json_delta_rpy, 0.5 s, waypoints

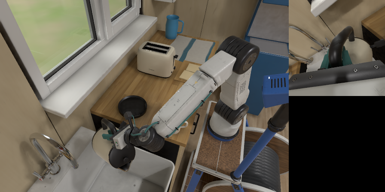R 717 424 211, 89 -4 -46, -19 -94 -27, 24. Camera 385 789 900, 29 -65 -70, -92 -40 0

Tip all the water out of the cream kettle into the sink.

{"arm": {"position": {"x": -5.0, "y": 11.0, "z": 10.0}, "rotation": {"roll": -5.1, "pitch": -15.4, "yaw": -0.3}, "grip": 0.00}}
